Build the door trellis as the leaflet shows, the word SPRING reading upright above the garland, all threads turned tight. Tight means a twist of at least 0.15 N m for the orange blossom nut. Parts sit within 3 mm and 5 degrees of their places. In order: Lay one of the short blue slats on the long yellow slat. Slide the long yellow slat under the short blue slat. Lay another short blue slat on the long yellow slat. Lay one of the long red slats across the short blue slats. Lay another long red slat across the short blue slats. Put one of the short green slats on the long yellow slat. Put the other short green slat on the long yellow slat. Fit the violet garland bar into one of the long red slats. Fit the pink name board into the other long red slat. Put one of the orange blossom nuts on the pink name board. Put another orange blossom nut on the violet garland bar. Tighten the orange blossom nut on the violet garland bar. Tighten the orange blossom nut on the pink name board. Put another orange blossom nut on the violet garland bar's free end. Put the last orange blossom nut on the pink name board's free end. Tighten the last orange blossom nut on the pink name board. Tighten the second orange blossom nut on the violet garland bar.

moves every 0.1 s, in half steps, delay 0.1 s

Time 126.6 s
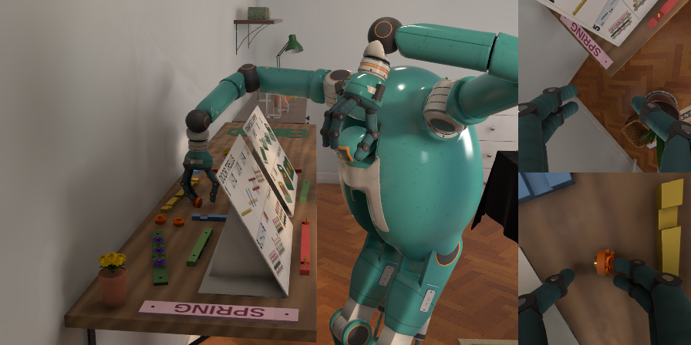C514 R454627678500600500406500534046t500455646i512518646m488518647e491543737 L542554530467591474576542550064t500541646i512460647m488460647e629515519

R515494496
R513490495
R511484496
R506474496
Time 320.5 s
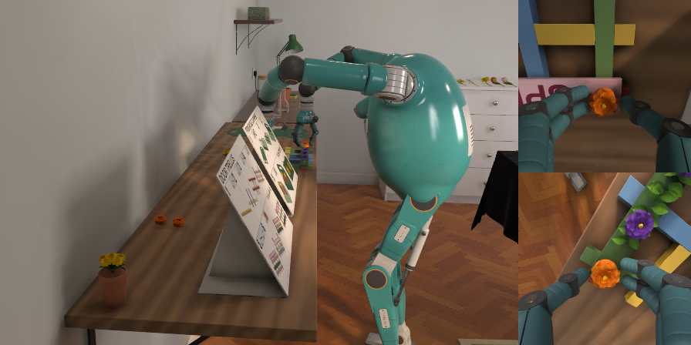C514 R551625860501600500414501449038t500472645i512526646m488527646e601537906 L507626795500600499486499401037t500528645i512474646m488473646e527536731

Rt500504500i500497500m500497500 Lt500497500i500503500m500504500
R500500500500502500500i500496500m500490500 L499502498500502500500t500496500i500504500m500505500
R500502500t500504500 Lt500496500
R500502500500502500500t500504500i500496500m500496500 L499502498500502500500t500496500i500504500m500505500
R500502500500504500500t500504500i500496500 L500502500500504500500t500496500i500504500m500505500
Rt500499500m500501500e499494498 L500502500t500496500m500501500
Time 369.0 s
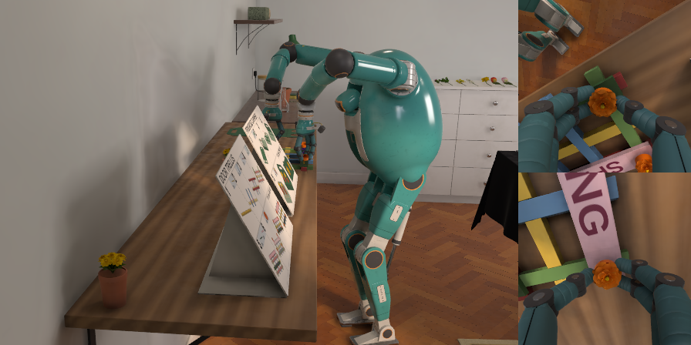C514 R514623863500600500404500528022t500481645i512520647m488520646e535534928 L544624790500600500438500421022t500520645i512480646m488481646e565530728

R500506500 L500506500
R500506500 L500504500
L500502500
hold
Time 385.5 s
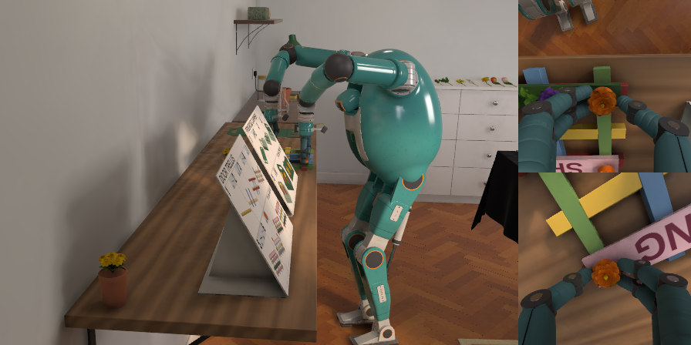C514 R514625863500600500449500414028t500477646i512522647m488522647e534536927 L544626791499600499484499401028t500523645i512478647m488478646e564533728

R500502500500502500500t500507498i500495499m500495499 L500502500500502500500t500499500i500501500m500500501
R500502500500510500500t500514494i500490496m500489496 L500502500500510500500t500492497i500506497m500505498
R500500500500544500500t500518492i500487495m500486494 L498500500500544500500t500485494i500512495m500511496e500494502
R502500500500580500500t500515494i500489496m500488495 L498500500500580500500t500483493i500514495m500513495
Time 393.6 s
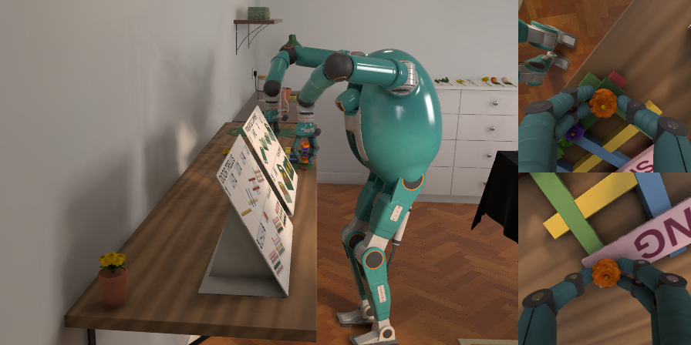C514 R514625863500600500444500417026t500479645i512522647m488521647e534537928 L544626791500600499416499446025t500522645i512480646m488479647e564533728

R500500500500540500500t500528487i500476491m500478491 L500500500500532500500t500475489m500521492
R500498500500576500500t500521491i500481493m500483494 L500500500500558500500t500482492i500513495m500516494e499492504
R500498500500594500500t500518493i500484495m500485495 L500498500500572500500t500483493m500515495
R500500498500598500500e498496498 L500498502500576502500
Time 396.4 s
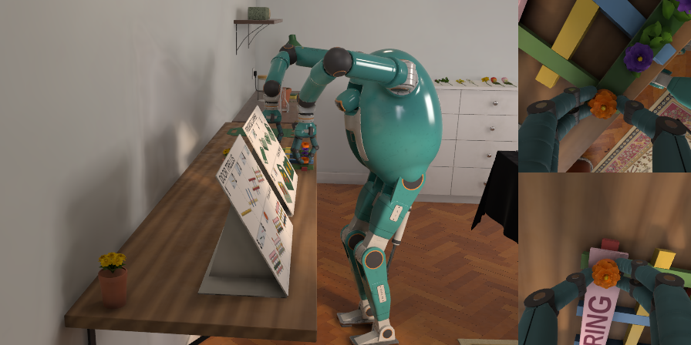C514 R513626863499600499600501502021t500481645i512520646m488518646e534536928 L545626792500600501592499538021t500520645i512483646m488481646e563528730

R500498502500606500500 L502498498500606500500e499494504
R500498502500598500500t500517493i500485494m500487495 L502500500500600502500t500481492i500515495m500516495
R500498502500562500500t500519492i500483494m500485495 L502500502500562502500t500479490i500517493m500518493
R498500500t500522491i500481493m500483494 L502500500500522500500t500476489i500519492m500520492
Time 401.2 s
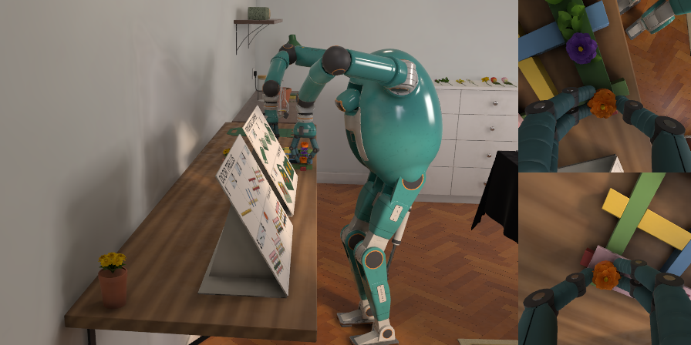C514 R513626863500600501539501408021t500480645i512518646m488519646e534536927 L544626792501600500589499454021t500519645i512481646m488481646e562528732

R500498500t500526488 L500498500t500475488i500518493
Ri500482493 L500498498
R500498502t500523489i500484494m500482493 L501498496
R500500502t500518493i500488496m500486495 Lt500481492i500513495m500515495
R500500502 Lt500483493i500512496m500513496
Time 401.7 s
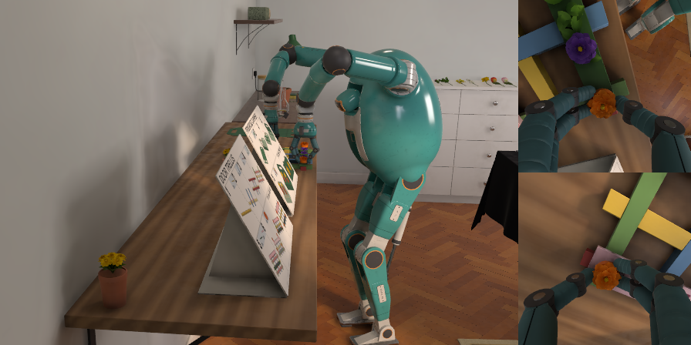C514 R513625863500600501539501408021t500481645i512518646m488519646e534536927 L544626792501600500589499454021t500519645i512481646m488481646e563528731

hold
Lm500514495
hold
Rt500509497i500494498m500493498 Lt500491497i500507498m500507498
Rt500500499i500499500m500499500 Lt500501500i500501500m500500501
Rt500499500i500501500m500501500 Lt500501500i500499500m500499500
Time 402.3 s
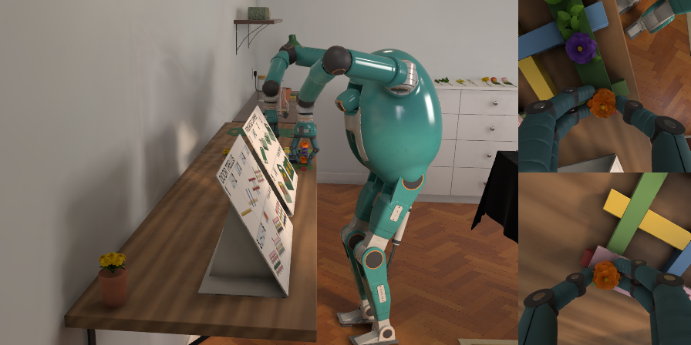C514 R513625863500600501539501408022t500480645i512519646m488520647e534536927 L544626791501600500589499454022t500519645i512480646m488480647e563528731

Rt500498500i500502500m500502500 Lt500502500i500497500m500498500
Rt500497500i500503500m500503500 Lt500503499i500496499m500497499
Rt500492500i500508500m500508500 Lt500508500i500492500m500492500
Rt500492500i500510500m500510499 L500500500t500509500i500492500m500491499
Ri500507500m500507499 Lm500494500
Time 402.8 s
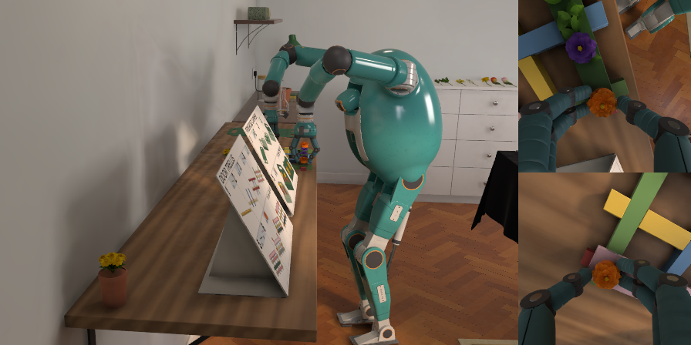C514 R513625863500600501539501408031t500475645i512523646m488524647e534536927 L544626791501600500589499454031t500524645i512476646m488476647e563528731

Rt500497500i500503500m500503500 Li500497500
hold
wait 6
R500490500 L500488500
R500468500 L500468500
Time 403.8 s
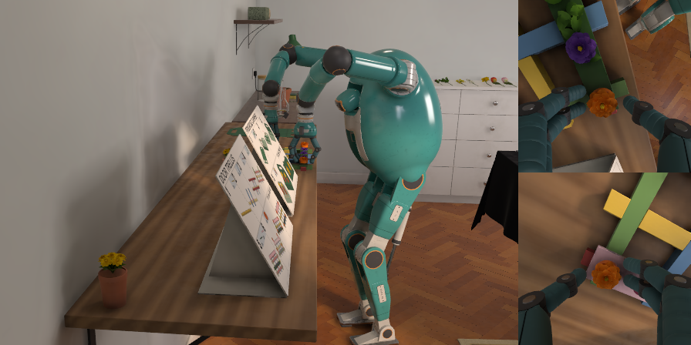C514 R513625863500600501539501408044t500469645i512530646m488530647e534536927 L544626791501600500589499454044t500531645i512470646m488470647e563528731

R500440502500498502500 L495444491499490506500
R499416504499494506500 L486424475500476512500e541448472
R501398508496488512500 L476418464503460521500e555446463
R500392510497484516500 L469426454506450525500e562458456
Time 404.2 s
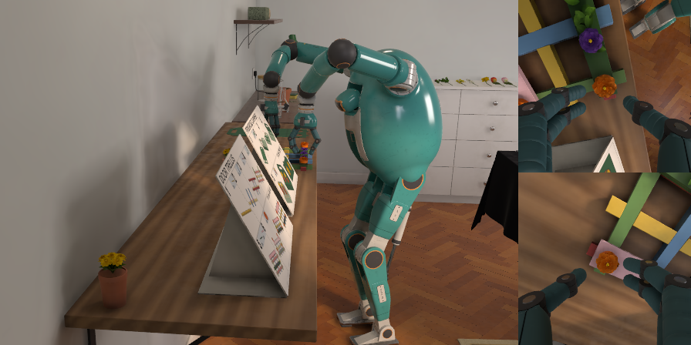C514 R512613864497600500541501409044t500469645i512530646m488530647e537530930 L543615789496600500593503462044t500531645i512470646m488470647e568520728

R498398514497480520500 L468440448508444528500e562470456
R495404515498474524500 L464448445509442530500
R497434520499470530500 L464456447512444528500
R496478524500468535500 L466462450512448526500
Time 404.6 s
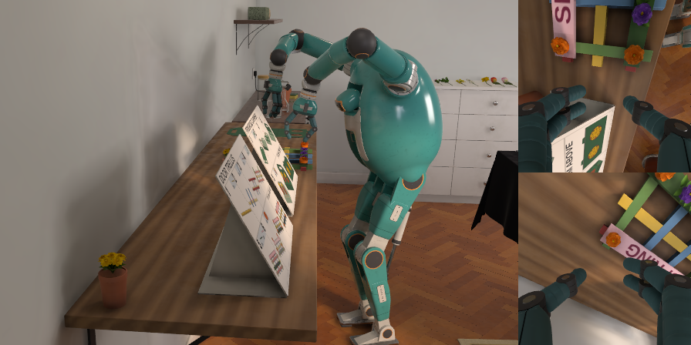C514 R512591867482598496554506416044t500469645i512530646m488530647e545519938 L535601778475597500597525503044t500531645i512470646m488470647e582513718

R496514522501470531500 L472472459511456522500
R497532516502476525500e518510525 L479480470510468516500
R498528510501486516500 L487488482507480509500
R500512502501494506500 L493496491
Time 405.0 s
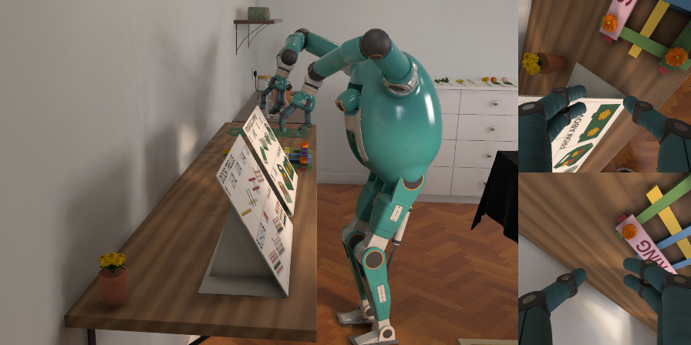C514 R511591871462592490568521430044t500469645i512530646m488530647e551520946 L529594769460592497585538536044t500531645i512470646m488470647e590514712

L498500498500498502500
R500500500500500500500
hold
hold
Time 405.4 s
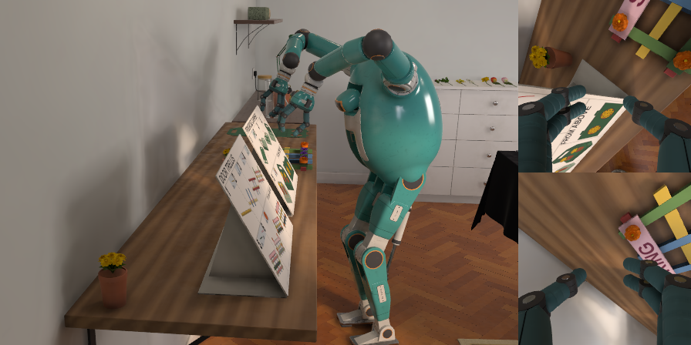C514 R510592871459591490569524432044t500469645i512530646m488530647e552520947 L528593767458591496582540540044t500531645i512470646m488470647e591514712

hold
hold
hold
hold
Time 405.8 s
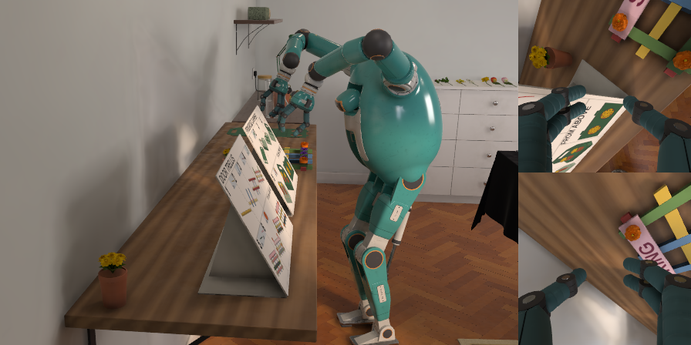C514 R510592871459591490569524432044t500469645i512530646m488530647e552520947 L528593767458591496583540540044t500531645i512470646m488470647e591514712

hold
hold
hold
hold
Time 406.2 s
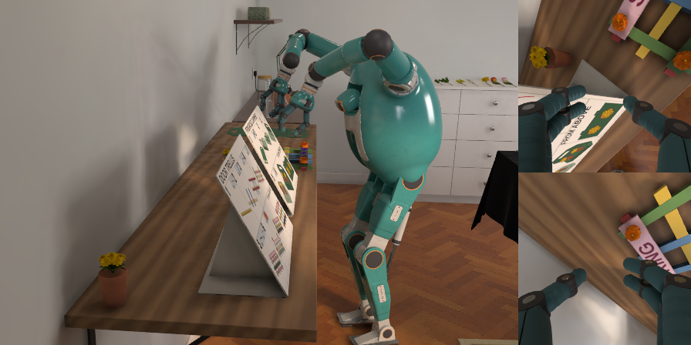C514 R510592871459591490569524432044t500469645i512530646m488530647e552520947 L528593767458591496583540540044t500531645i512470646m488470647e591514712

done
